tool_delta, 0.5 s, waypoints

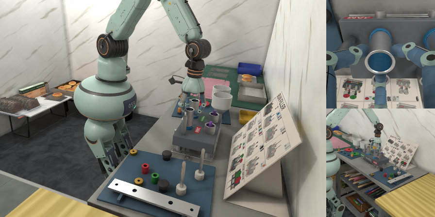R 131 380 835, -2 100 0, 77 1 64, 36, tips 0 -28 146, 23 13 146, -21 12 145. Base. Camera 543, 2 41 91, 100 -5 0

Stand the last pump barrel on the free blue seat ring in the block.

R501500504500500500485t500508497i492492496m505496498 B500500500
